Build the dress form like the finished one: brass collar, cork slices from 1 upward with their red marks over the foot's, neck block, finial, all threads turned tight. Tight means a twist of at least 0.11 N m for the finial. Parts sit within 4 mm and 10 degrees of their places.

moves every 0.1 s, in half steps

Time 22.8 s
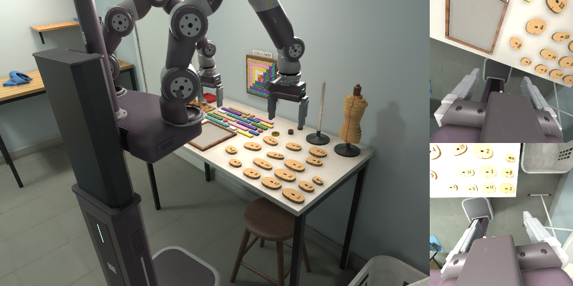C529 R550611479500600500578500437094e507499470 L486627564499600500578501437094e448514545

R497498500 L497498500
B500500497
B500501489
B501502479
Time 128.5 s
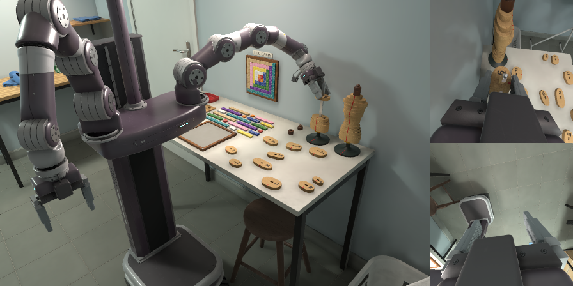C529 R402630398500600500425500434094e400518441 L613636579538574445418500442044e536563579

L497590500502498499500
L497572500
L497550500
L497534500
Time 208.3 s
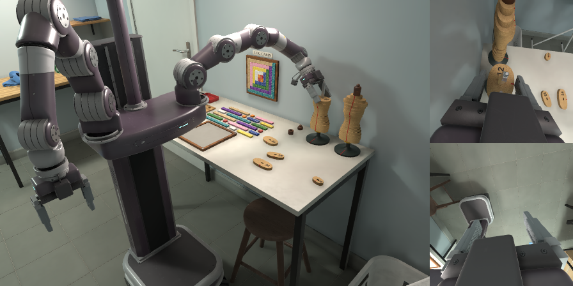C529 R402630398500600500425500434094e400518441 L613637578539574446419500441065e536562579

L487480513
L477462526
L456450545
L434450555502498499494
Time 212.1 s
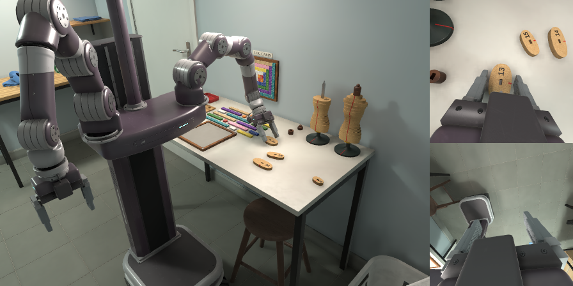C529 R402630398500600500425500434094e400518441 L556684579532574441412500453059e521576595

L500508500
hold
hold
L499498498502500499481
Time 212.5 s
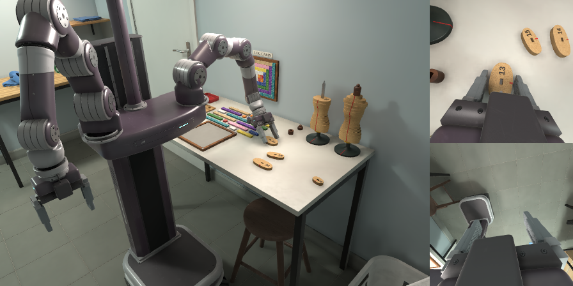C529 R402630398500600500425500434094e400518441 L556686579532574441412500453059e521577595

hold
L499498498500500500500
hold
hold
hold
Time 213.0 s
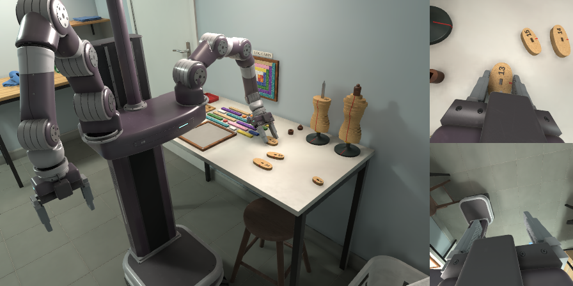C529 R402630398500600500425500434094e400518441 L556686579532574441412500453050e521577595

L500472500
L500444500
L508410497
L518388494497498500500
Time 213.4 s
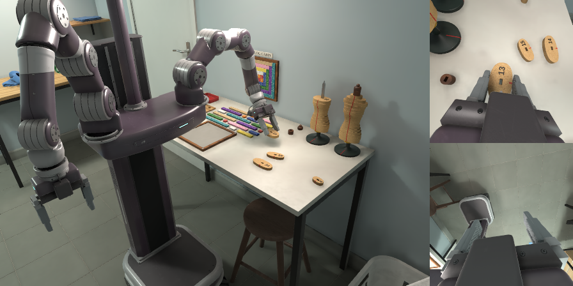C529 R402630398500600500425500434094e400518441 L557675579532575442412500452050e520567594

L538376493494498499500
L555376492493498498500
L565378492493498498500
L569380491493498498500
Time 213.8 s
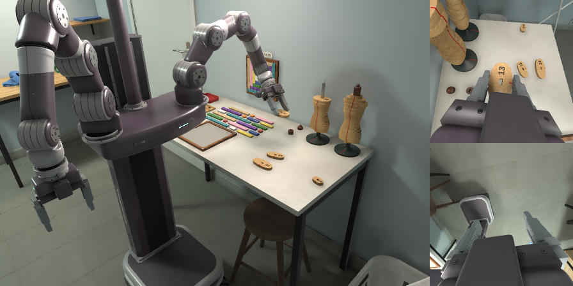C529 R402630398500600500425500434094e400518441 L569646578534572440414500450050e519549586

L572382491493496498500
L574384490493496498500
L577386490495498497500
L579390493498498497500
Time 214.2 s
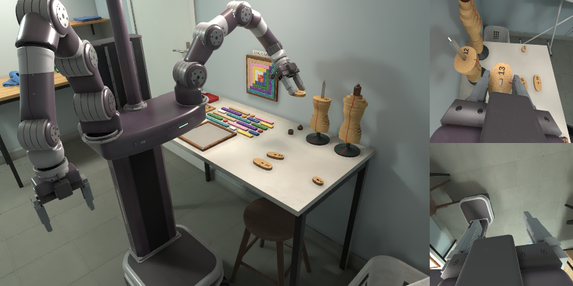C529 R402630398500600500425500434094e400518441 L583625577536570439415499448050e520540580

L586394496500496497500
L591402499502496499500
L592428504503494500500
L586454508507492502500
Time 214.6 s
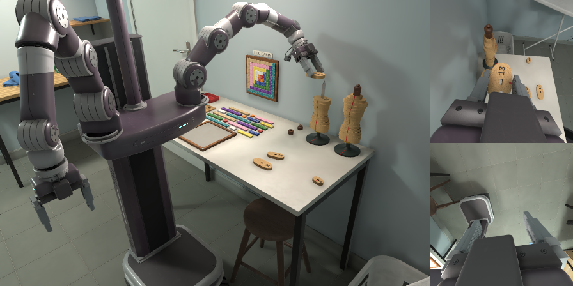C529 R402630398500600500425500434094e400518441 L604605577538572442417499445050e525541576

L565474507507492502500
L539488505
L521494504502496499500
L510496503
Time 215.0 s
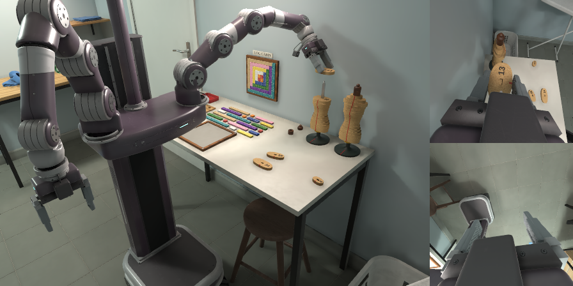C529 R402630398500600500425500434094e400518441 L613603579539574445419500442050e531547576

L504496502
hold
L500498500
hold
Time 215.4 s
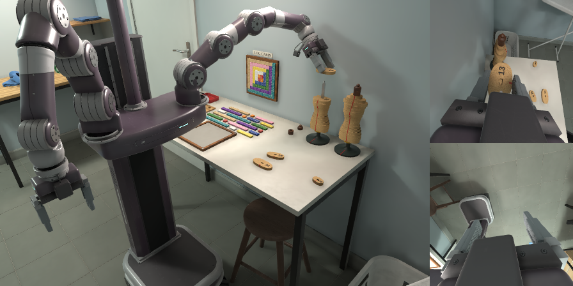C529 R402630398500600500425500434094e400518441 L613603579539574445419500442050e531548577

hold
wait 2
L497498500501500502500
L496496501
L497496500500500500500
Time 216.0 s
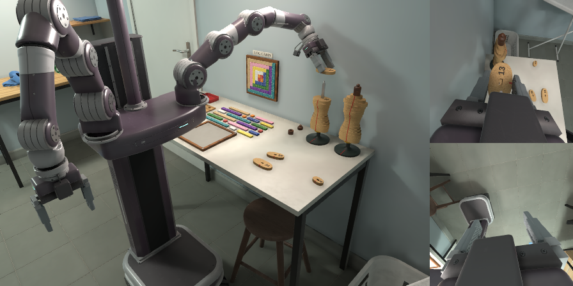C529 R402630398500600500425500434094e400518441 L613603579539575446419500442050e532549576

hold
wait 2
L496504501
L496510501
L497512500
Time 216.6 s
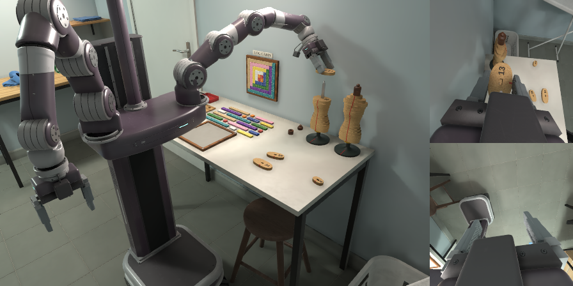C529 R402630398500600500425500434094e400518441 L613604579539574446419500442050e532549577

L497512500
L497512500
L497510500
L497510500
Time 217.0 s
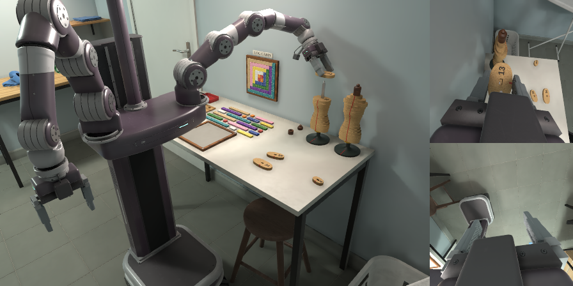C529 R402630398500600500425500434094e400518441 L613607579539574446419500442050e532549577

L497512500
L497512500
L497512500
L497510500
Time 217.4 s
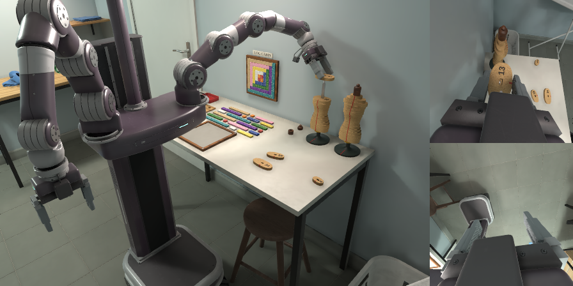C529 R402630398500600500425500434094e400518441 L613610579539574446419500442050e532550577

L497510500
L497510500
L498512501
L498512501
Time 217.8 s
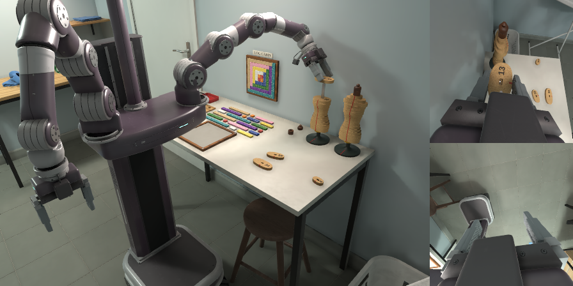C529 R402630398500600500425500434094e400518441 L613613579539574446419500442050e533552577

L499510498
L499508498
L497506500
hold
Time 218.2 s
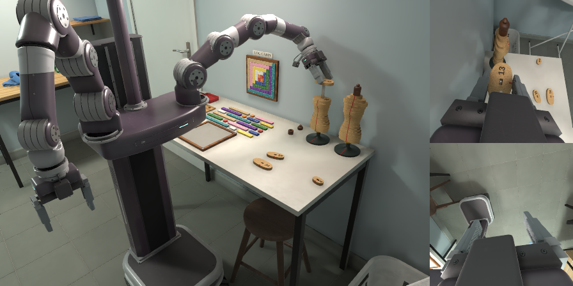C529 R402630398500600500425500434094e400518441 L613616579539574446419500442050e533553577

L497498500
hold
hold
L497520500
L497542500
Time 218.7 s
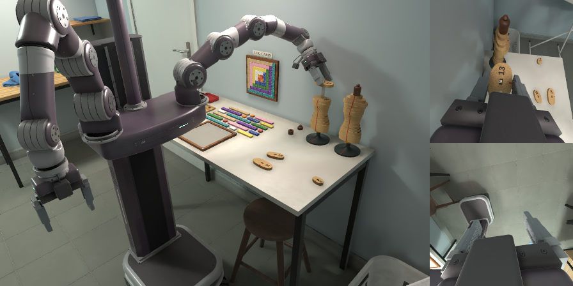C529 R402630398500600500425500434094e400518441 L613619579539574446419500442050e533553578

L497558500
L497562500
L497552500
L497534500
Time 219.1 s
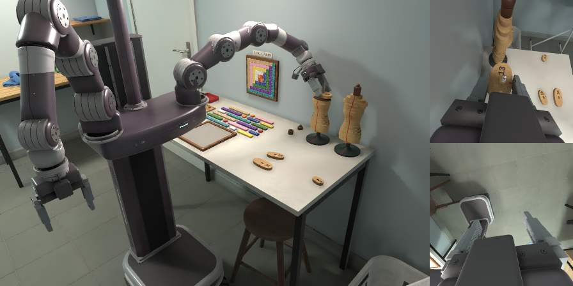C529 R402630398500600500425500434094e400518441 L613630579539574445419500442050e535559579

L497518500
L497508500
hold
hold
L499500498
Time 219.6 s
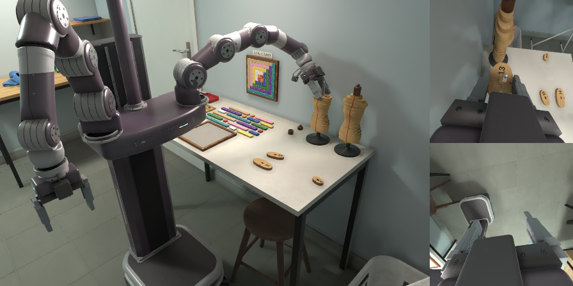C529 R402630398500600500425500434094e400518441 L613633579539574446419500442050e536561579

L499502498500500500510
L497504500500500500509
hold
hold
L497496502
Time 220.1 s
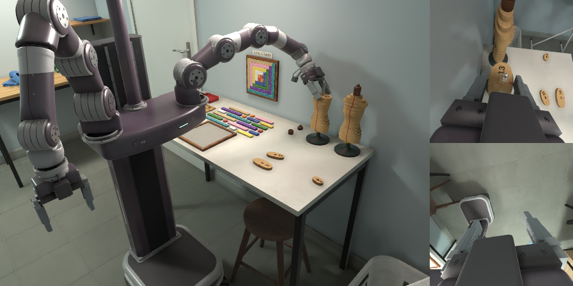C529 R402630398500600500425500434094e400518441 L613633579539574446419500442059e536561579

L490480513
L477462526499500498493
L448444534496500495500
L421440527491502492500
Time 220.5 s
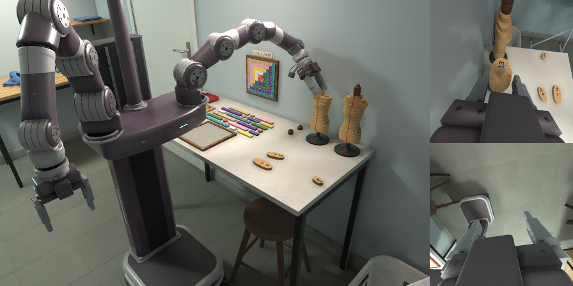C529 R402630398500600500425500434094e400518441 L608627583540573445419500442052e532555581

L408466496484500487500
L407504464480498485500
L414528443483494488500
L423538436485492491500
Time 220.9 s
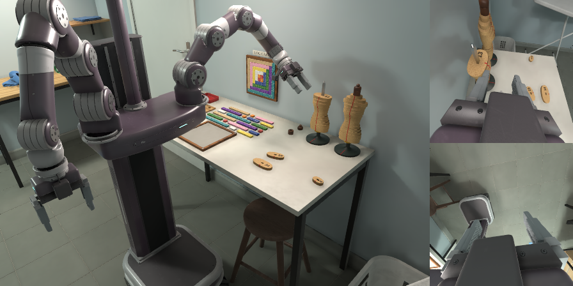C529 R402630398500600500425500434094e400518441 L591624579547563438420502440052e521543581

L426552429486490496500
L422566424489488499500
L419576421492488503500
L422580421497488505500
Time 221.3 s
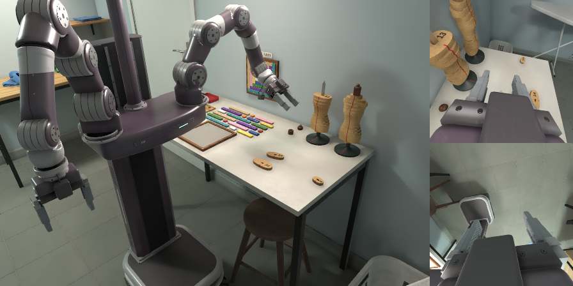C529 R402630398500600500425500434094e400518441 L574638562555556438426498433052e518544579

L422582424500490510500
L422584427504494512500
L422584427510498513500
Re500498500 L420584428516502513500e511544463
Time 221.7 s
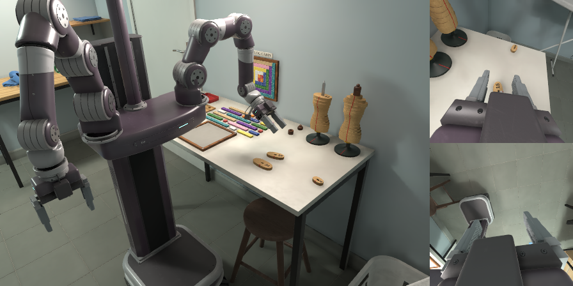C529 R402630398500600500425500434094e400518441 L558656545554561443430495429052e520552575

Re500498500 L423576436517508512500e509542457
L431566445517512509500
L448550460516510508500
L464532475511508504500
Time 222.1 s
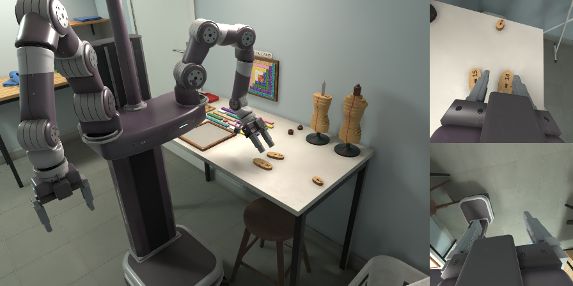C529 R402630398500600500425500434094e400518441 L544671533546571448426499433052e522560566

L478518485507506502500
L487512490504506502500
L493506495
L496502498501502502500
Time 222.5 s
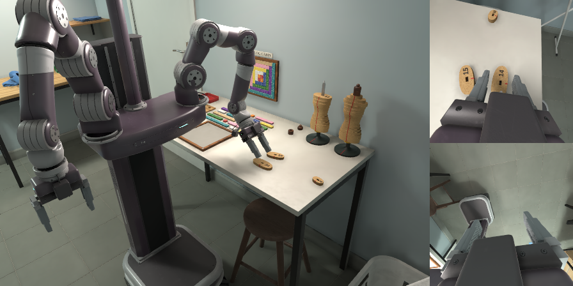C529 R402630398500600500425500434094e400518441 L540674530543574448423500436052e523562564

L497500500
hold
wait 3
L501500502
hold
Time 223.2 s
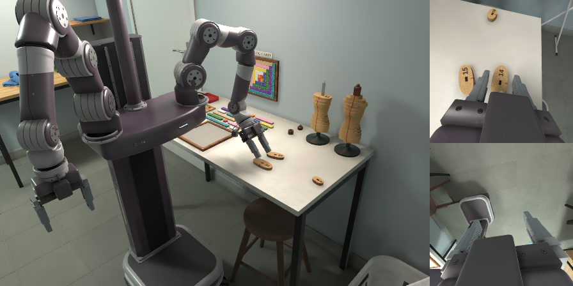C529 R402630398500600500425500434094e400518441 L540674530543574448423500436052e523562564

hold
hold
L500516497
L500532497
L500536497
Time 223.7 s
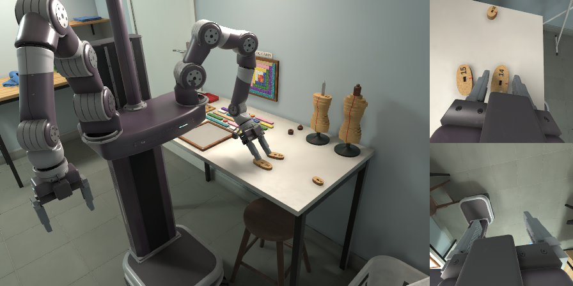C529 R402630398500600500425500434094e400518441 L540678530543574448423500436052e525566564

L499534498
L497528500
L498522501
L500514500
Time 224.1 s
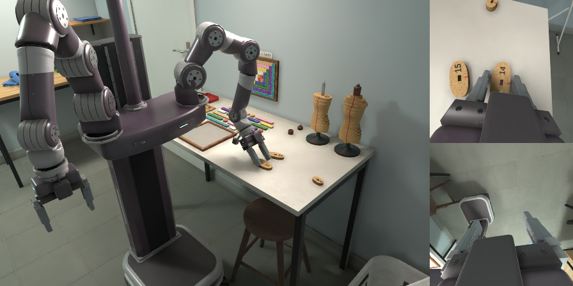C529 R402630398500600500425500434094e400518441 L540684530543574448423500436052e526573564

L500508500
hold
hold
L498498501502500499481
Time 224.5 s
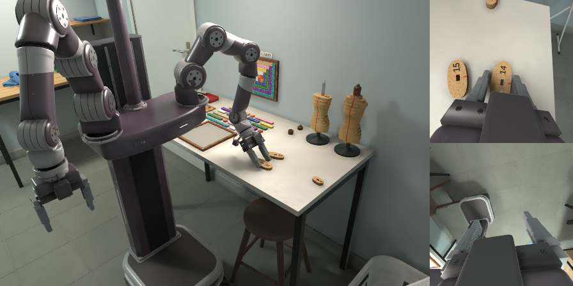C529 R402630398500600500425500434094e400518441 L541685529543574448423500436052e526574564

hold
hold
hold
hold
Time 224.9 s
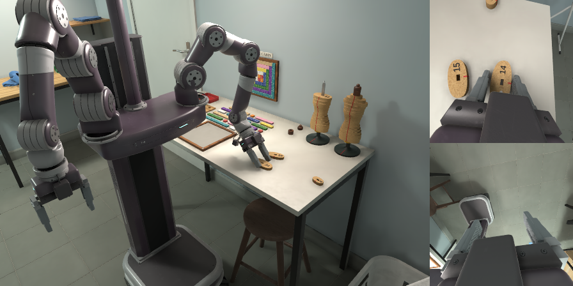C529 R402630398500600500425500434094e400518441 L540685530543574449423500436052e526574564

hold
hold
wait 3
L500478500
L501452502
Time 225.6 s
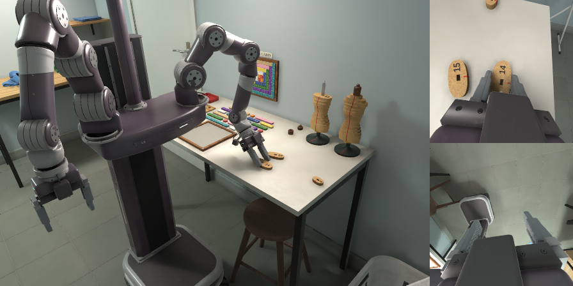C529 R402630398500600500425500434094e400518441 L540684530543574449423500436043e526572564

L509422505496498498500
L520400509492496496500
L545390521487494493500
L567392533480492491500
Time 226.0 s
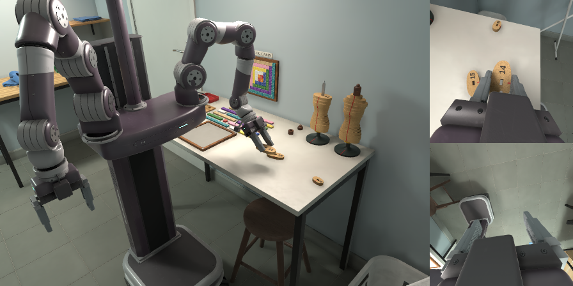C529 R402630398500600500425500434094e400518441 L546665532547571447425500433043e521554564

L582396542478492489500
L586400547480496491500
L588402550483500491500
L587404551487504490500
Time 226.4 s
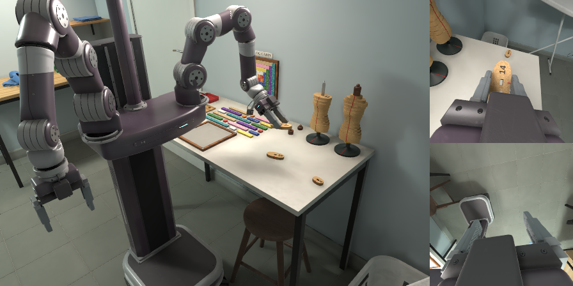C529 R402630398500600500425500434094e400518441 L563644542553560440427495431043e518542569

L587406551491508492500
L586410554494512492500
L586412557501512494500
L584416558505512496500
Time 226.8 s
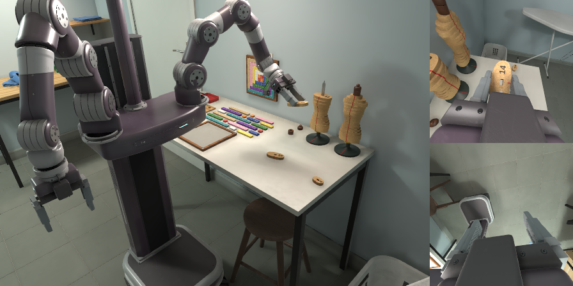C529 R402630398500600500425500434094e400518441 L581625554550555434422496438043e518536571

L583422557508512501500
L580430556511510504500
L576438557515506506500
L572446555516504508500
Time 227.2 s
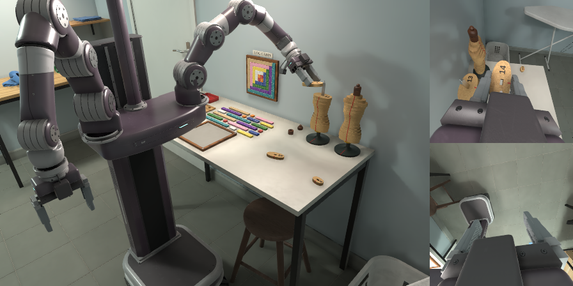C529 R402630398500600500425500434094e400518441 L598610567543563435417498444043e523538574

L569454552516500508500
L564460549516496508500
L547472537514494504500
L527484522510496503500
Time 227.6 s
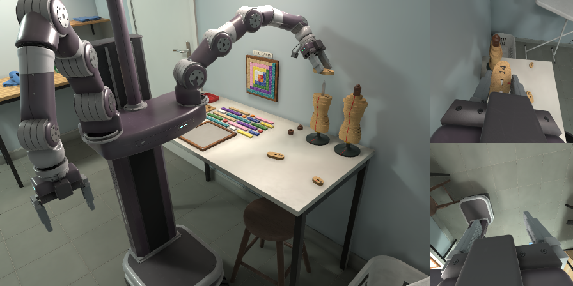C529 R402630398500600500425500434094e400518441 L611603577539572443418499443043e530546576

L513492510
L505494506501498502500
L502496503
L501496502
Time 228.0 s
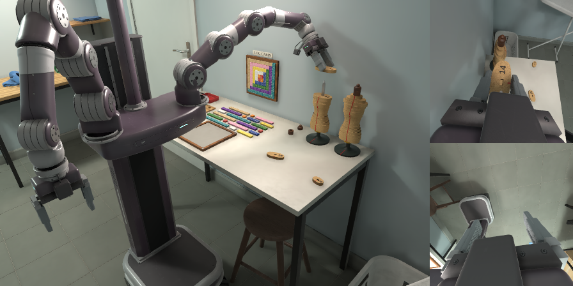C529 R402630398500600500425500434094e400518441 L614602579539574445419499442043e532549577

L500498500502500499500
L497498500
hold
hold
